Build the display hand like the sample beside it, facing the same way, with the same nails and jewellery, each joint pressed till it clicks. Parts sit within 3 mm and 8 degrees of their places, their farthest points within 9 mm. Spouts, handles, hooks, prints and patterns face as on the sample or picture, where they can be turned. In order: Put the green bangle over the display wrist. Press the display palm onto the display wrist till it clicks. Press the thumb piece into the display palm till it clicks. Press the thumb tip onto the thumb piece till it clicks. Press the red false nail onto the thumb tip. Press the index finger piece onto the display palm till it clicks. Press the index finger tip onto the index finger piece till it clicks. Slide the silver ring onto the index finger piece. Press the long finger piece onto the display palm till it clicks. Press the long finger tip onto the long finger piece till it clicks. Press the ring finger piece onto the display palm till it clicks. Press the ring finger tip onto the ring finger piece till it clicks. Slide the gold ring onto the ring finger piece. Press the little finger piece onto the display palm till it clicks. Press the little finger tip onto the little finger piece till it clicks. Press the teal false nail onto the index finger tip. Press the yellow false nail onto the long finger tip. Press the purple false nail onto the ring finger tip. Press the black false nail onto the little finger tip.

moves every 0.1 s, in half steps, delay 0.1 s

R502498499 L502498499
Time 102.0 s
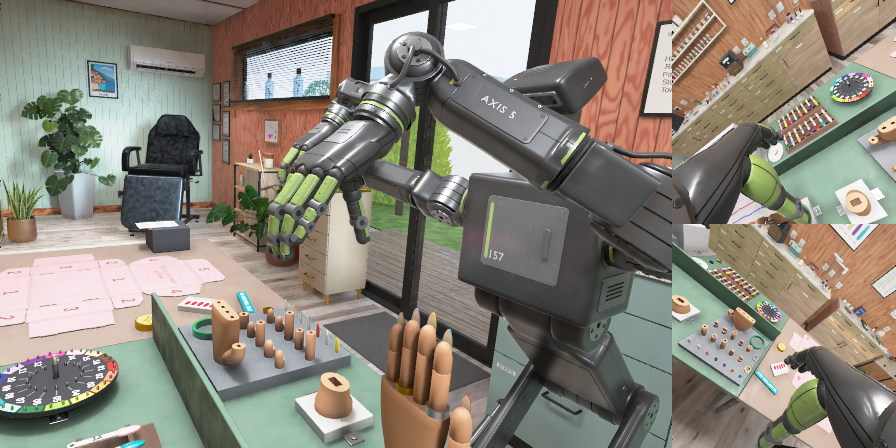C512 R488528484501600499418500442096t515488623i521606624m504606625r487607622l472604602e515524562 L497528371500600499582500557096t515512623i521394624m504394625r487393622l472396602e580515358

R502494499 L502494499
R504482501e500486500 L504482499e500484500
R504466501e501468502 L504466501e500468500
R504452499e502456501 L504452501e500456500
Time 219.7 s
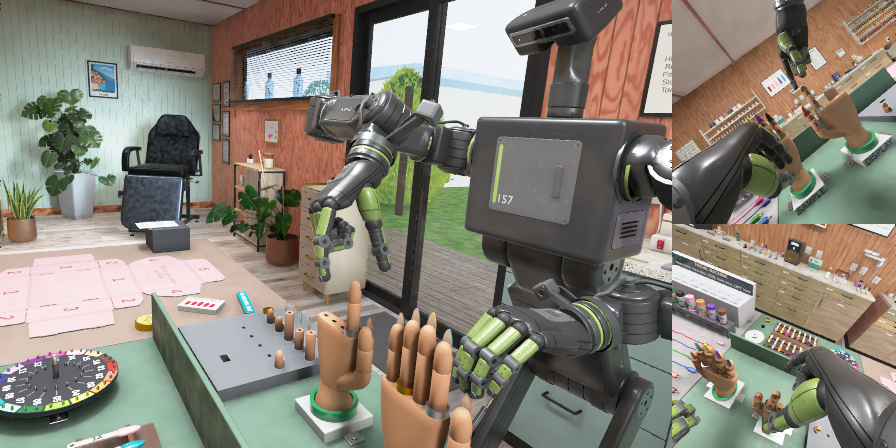C512 R507540382522594474417504445049t515504626i515592625m506543574r490540566l479539559e494494483 L541567364436574479570567523008t515464624i521442625m504442625r488442622l472440609e656533344

R473534561508488508500t500509499i500488500
R469542570510488509500t500511500i500488500
R468544572510486509500t500512500i500489500e490514560
R470544573510486511500t500510500i500495500e493508566
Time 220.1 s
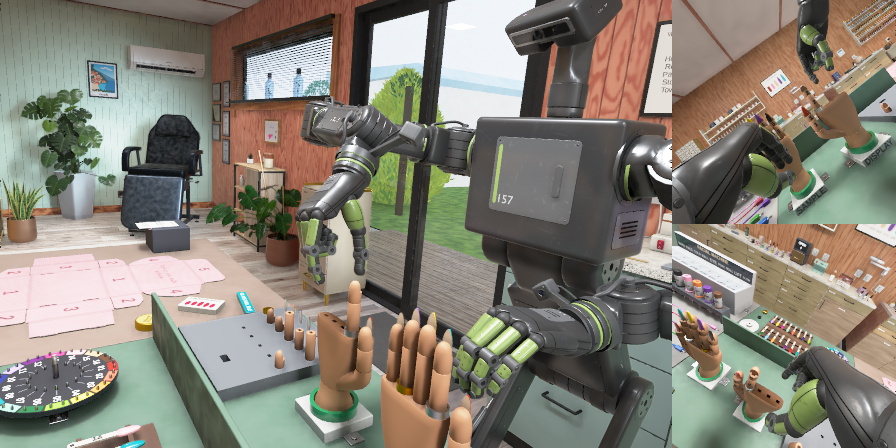C512 R501547394518597481421503439033t515511624i515576625m506543574r490540566l479539559e492497494 L541567365436574479570567523008t515464624i521442625m504442625r488442622l472440609e656533344

R470544573510486511500t500509500i500497500
R468546574510486511500t500500499i500496500
R468546572510486511500t501503499i501491498m500500498r500500498l500500499
R468546572508488510500t500501500i500499500m500501500r500499500l500500501
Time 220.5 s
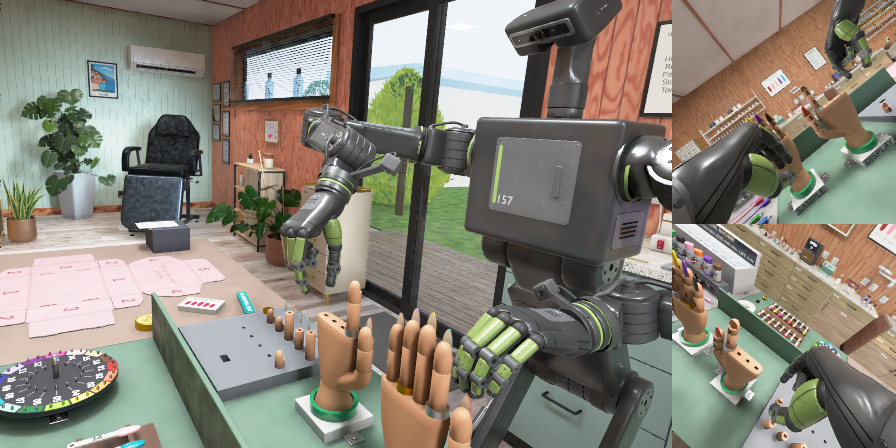C512 R494557409512599490428501431020t515521624i515569626m506543574r490540566l479539559e491500508 L541567365436574479570567523008t515464624i521442625m504442625r488442622l472440609e656533344

R470544573508488510500t500506500i500497499m500500499r500500499l500500499
R471542571508486510500t500502501i499504501m500500501r500500501l500500501e510510556
R474540566508488510500t500501500i500499500
R479536548506490510500i500503500
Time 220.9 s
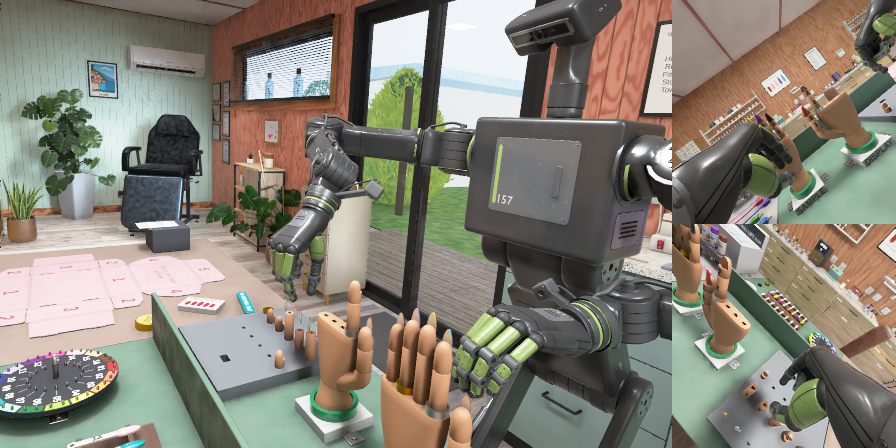C512 R487567425505600497435501424015t515525624i516565625m506543573r490540565l479539559e492503521 L541566365436574479570567523008t515464624i521442625m504442625r488442622l472440609e656533344

R487538534505494505500i500502500
R493542519
R498546508499498502500
R501538502
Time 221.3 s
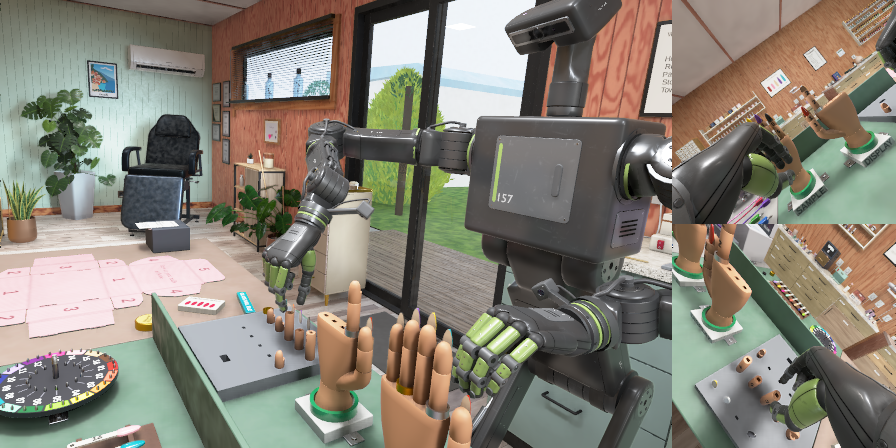C512 R483576433501600500439500421016t515524624i516568625m506543574r490540566l479539560e493507527 L541567365436574479570567523008t515464624i521442625m504442625r488442622l472440609e656533344

R501524502500500500500
R502510501
R502502501
hold
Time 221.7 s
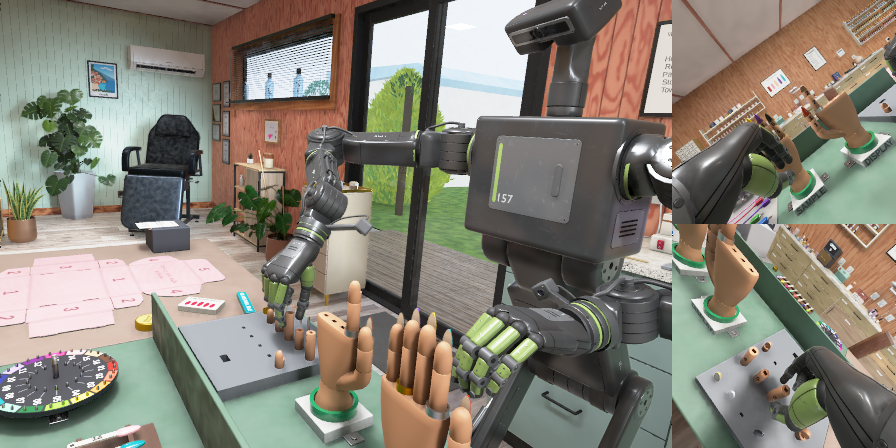C512 R483582433500600500439500421017t515524624i516568625m506543574r490540566l479539560e493510527 L541567365436574479570567523008t515464624i521442625m504442625r488442622l472440609e656533344

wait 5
R502498499
hold
hold
hold
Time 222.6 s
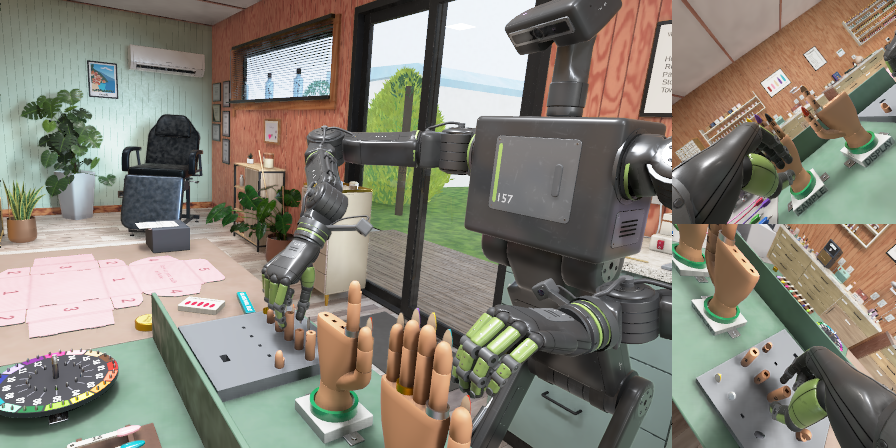C512 R483582433500600500439500421017t515524624i516568625m506543574r490540566l479539560e493510526 L541567365436574479570567523008t515464624i521442625m504442625r488442622l472440609e656533344

R499496504t500502500i500499500
R497496503t500506499i500494499m500500498r500500498l500500498
Rt500501500i500499500m499500500r500500499l501500500
Rt500505499i500495499m500500499r500500499l500500499
Rt500499500i499500500m500500501r500500501l500500501
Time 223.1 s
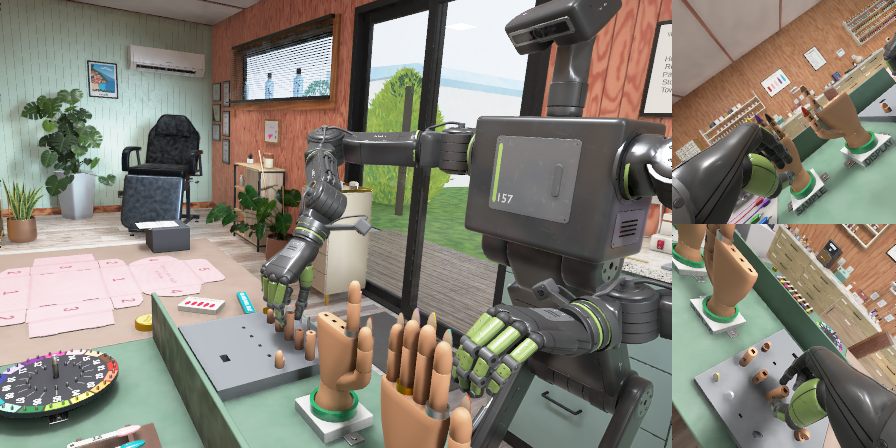C512 R483582433500600500439500421012t515527624i516566625m506543573r490540565l479539559e493510527 L541567365436574479570567523008t515464624i521442625m504442625r488442622l472440609e656533344

R501498502t500504499i500496499m500500499r500500499l500500499
Rt500501501i500498501m500500501r500500501l500500501
hold
Rt500501501i500498501
Rt500503500i501495500
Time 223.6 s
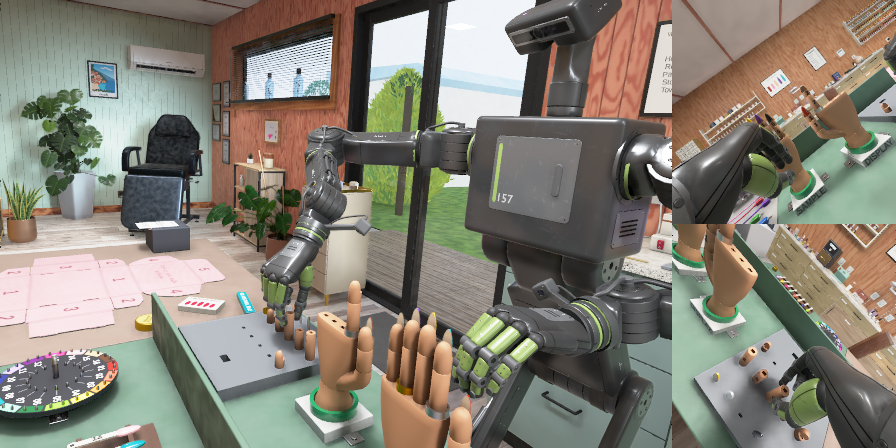C512 R483582433500600500439500421008t515530624i515563625m506543574r490540566l478539559e493510527 L541567365436574479570567523008t515464624i521442625m504442625r488442622l472440609e656533344

Rt500504500i501494500
Rt500499500i500497500
Rt500504499i500495498r500500499l501500499
Rt501509497i501492496m500500497r500500497l501500497
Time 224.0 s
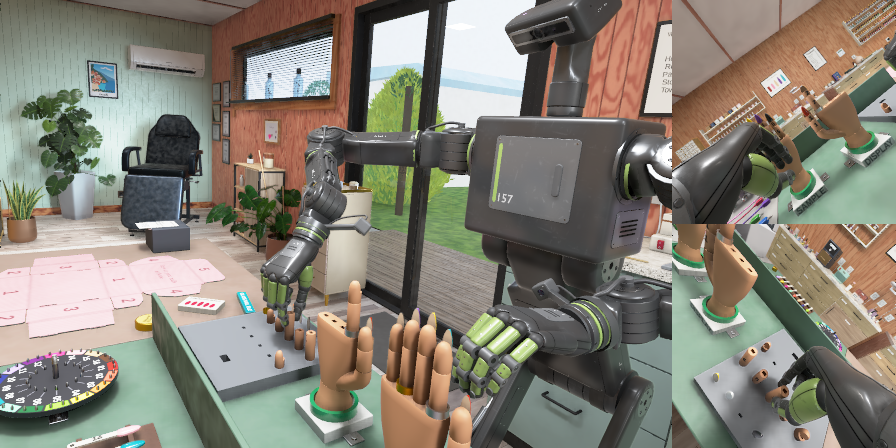C512 R483582433500600500439500421006t515530624i516559626m506543574r490540566l478539560e493510527 L541567365436574479570567523008t515464624i521442625m504442625r488442622l472440609e656533344

Rt501513496i502490496
R502488501m500500497r500500497l501500497
R502472501t501511497m500500497r500500497
R502450499m500500497r500500497l500500498e499472504
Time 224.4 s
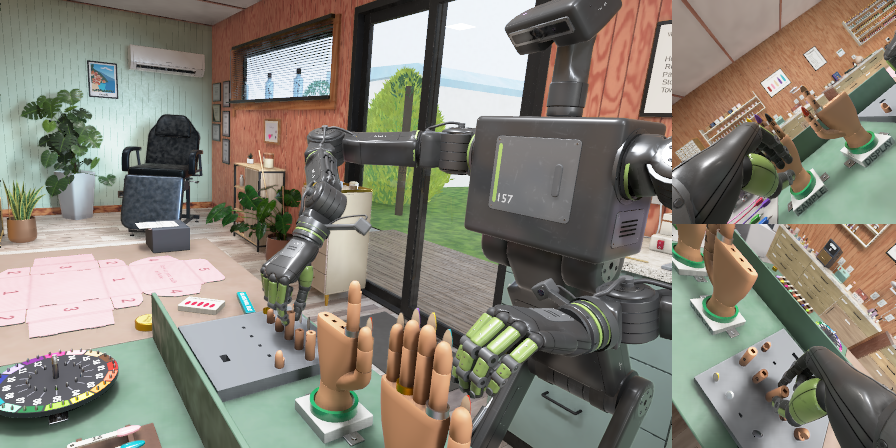C512 R483581433500600500439500421004t515532624i516559625m506543571r490540563l479539557e493510527 L541567365436574479570567523008t515464624i521442625m504442625r488442622l472440609e656533344

R503430495m500500497r500500497l500500498e501462502
R509416482e498458491
R519412468m500500497r500501497l500501498
R526416447
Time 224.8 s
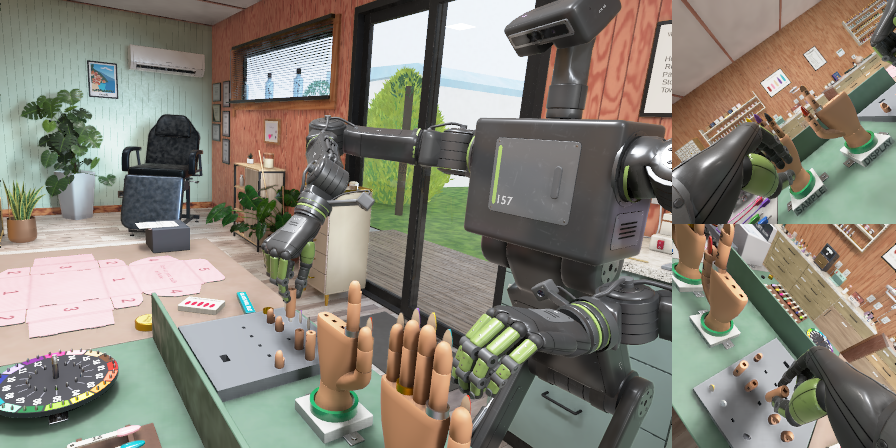C512 R484568431500600500439500421004t515532624i516559625m506544568r491540560l479539554e493503527 L541567365437574479571567523008t515464624i521442625m504442625r488442622l472440609e656534344

R532434434m500500497l500501498
R536448420m500501497r499501499
R539460415e495470410
R541466414
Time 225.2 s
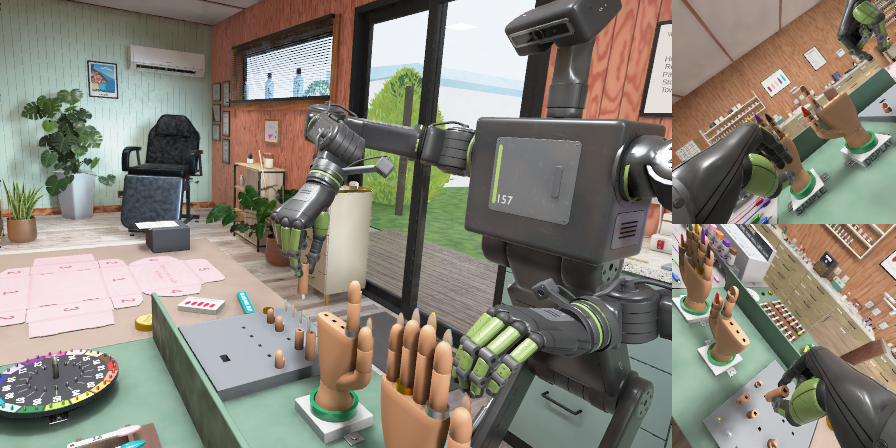C512 R490554418500600500439500421004t515532624i516559625m507544564r490541557l479541552e491496514 L541567365436574479570567523008t515464624i521442625m504442625r488442622l472440609e656533344

R541466414r500501499l500501499
R541468414
R540470418e517482411
R532474432e519482427
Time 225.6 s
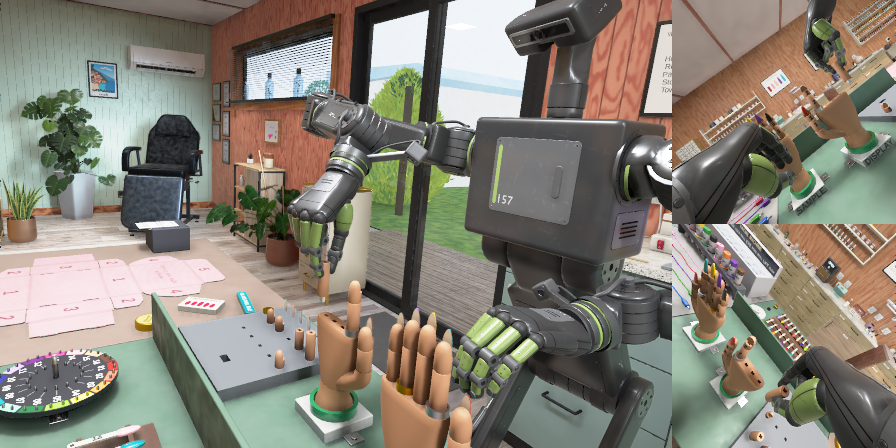C512 R499547398500600500439500421005t515532624i516559625m507545563r490542556l478541551e493491493 L541567365436574479570567523008t515464624i521442625m504442625r488442622l472440609e656533344

R525482446
R517498465
R512514478498500499500
R504520491
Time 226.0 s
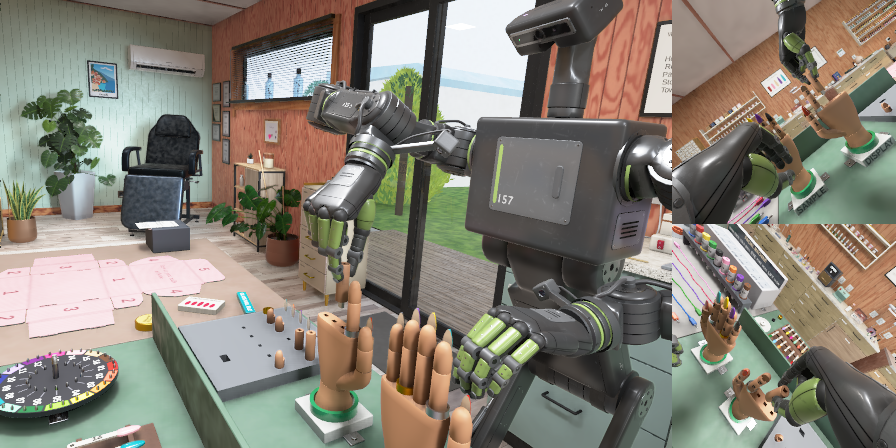C512 R505544386500600500439500421005t515532624i516559625m507545563r490542556l478542551e496489480 L542567364436574479570567523008t515464624i521442625m504442625r488442622l472440609e656533344

R502518501
R501510504
hold
hold
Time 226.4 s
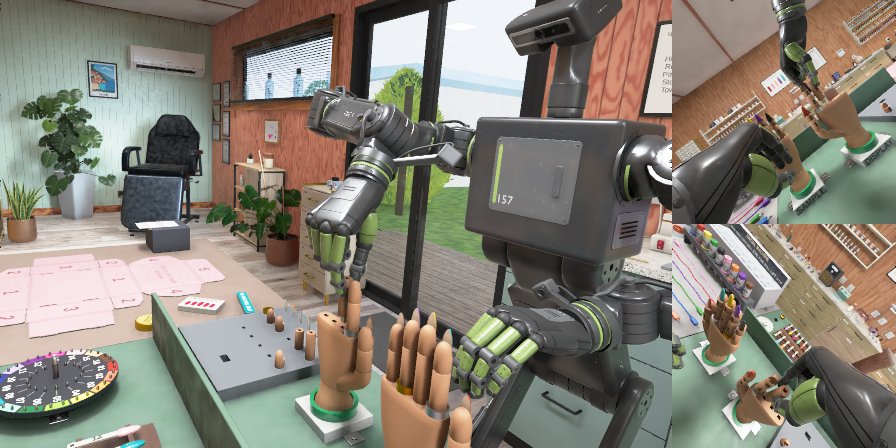C512 R505548384500600500439500421005t515532624i516559625m507545563r490542556l478542551e496491479 L541567365436574479570567523008t515464624i521442625m504442625r488442622l472440609e656533344

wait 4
Rt503510497i501490497r500501499
R499498504
hold
R501498504
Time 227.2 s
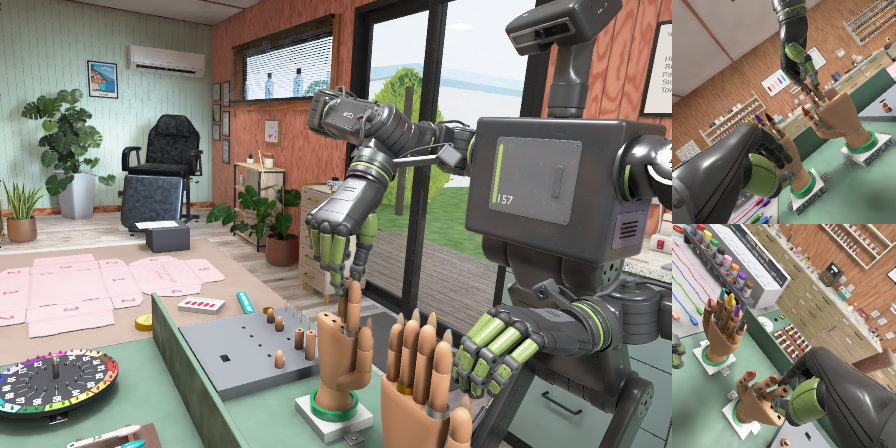C512 R505548384500600499439500421005t517532624i516559625m507545563r490543556l478542551e496491479 L541567365436574479570567523008t515464624i521442625m504442625r488442622l472440609e656533344

hold
hold
R499498502500502500500t500510497
R499502502
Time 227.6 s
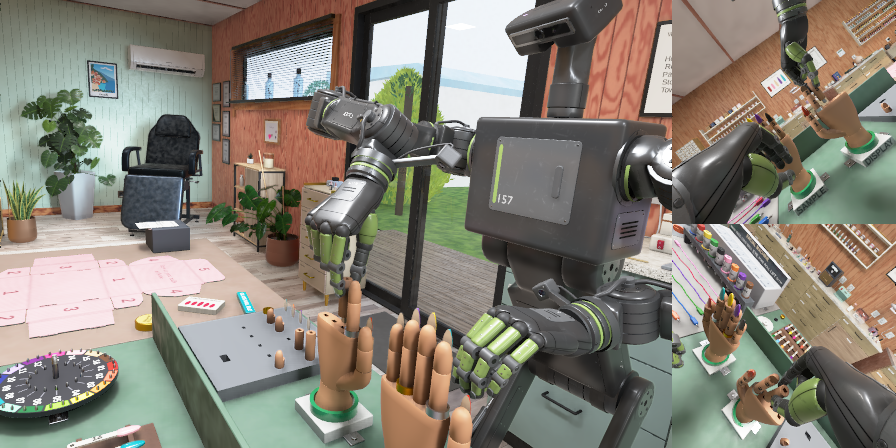C512 R505548385500600499439500421004t517532624i516559625m507545563r490543556l478542551e496491479 L541567365436574479570567523008t515464624i521442625m504442625r488442622l472440609e656533344

R499504502500504500500
hold
R499500502500502500500
R501498502
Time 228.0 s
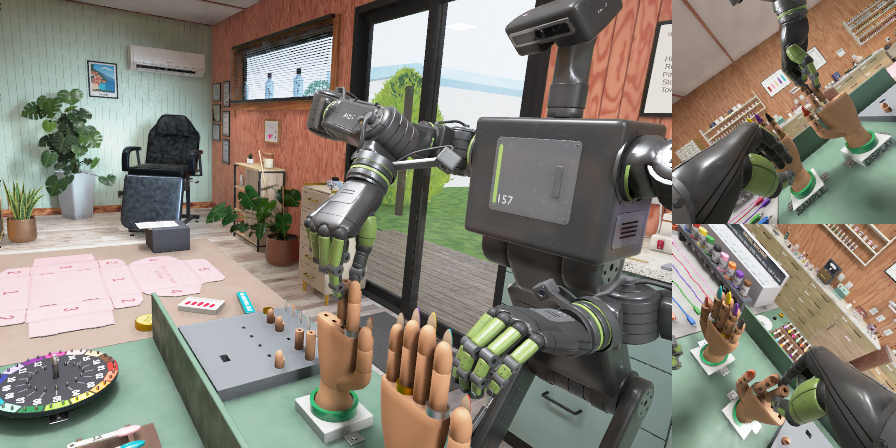C512 R505549384501600500437500422004t517532624i516559625m507545563r490543556l478542551e496492478 L541567365436574479570567523008t515464624i521442625m504442625r488442622l472440609e656533344

R501498502
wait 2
R501498502500498500500
hold
R501500502500496500500
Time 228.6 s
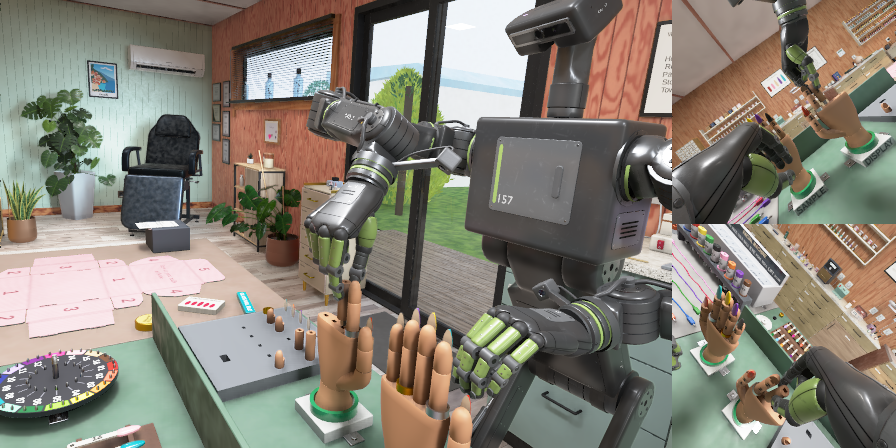C512 R505549384501600500438500422004t517532624i516559625m507545563r490543556l478542551e496492478 L541567365436574479570567523008t515464624i521442625m504442625r488442622l472440609e656533344

R501500502
R501504502t499510497
R501508502
hold
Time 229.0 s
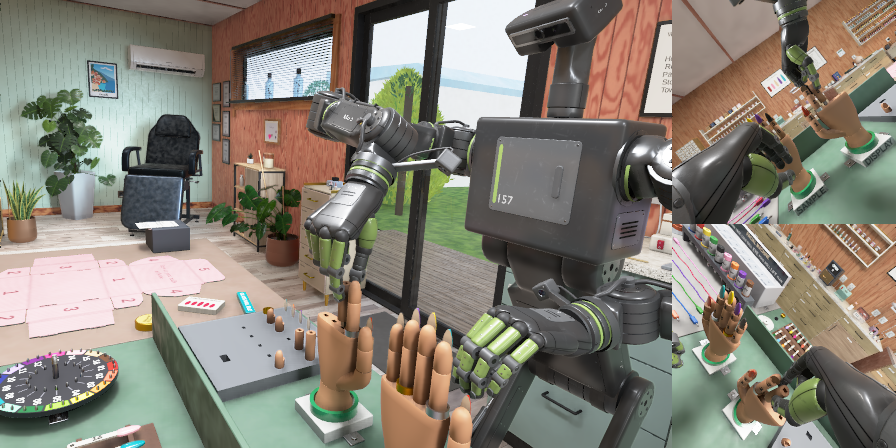C512 R505549384501600500439500421004t516532624i516559625m507545563r490543556l478542551e496492478 L541567365436574479570567523008t515464624i521442625m504442625r488442622l472440609e656533344

hold
hold
R501504502t502518494i503481492m500500501r500500501l500500501
R501512504t503528488i505471486
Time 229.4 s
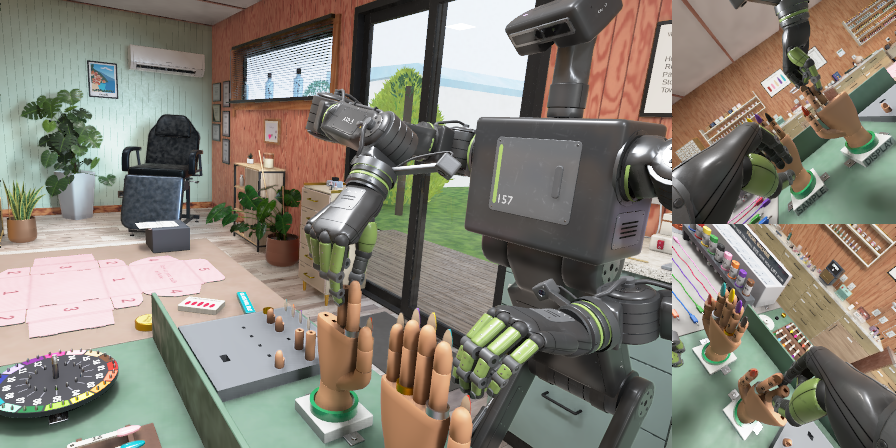C512 R505550384501600500439500421004t515533624i516559625m507545563r490543556l478542551e496493478 L541567365436574479570567523008t515464624i521442625m504442625r488442622l472440609e656533344

R501520504t504531486i506469484
R500524506500502500500e498510499
R500532508m500500499l501500499e498512499
R499536510r500500499e498514499
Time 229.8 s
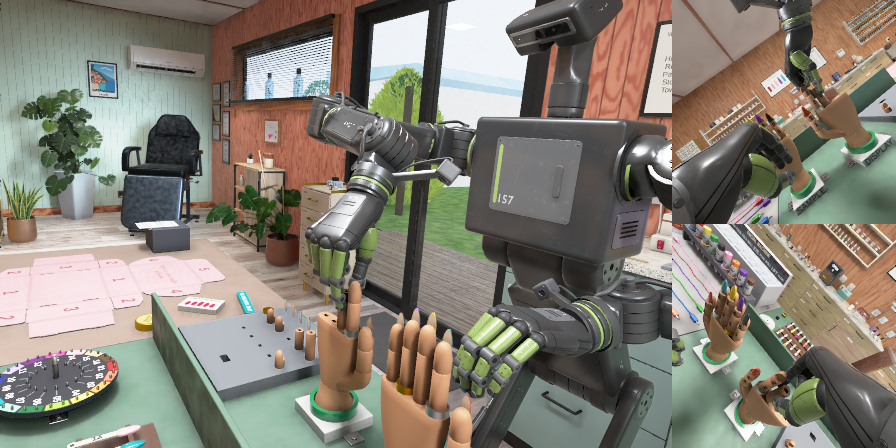C512 R505552384500600499439499421003t515534623i517558625m507545564r490543557l478542552e496494478 L542566365436574479570567523008t515464624i521442625m504442625r488442622l472440609e656533344

R499538510e498516499
Re499514498
hold
hold
hold
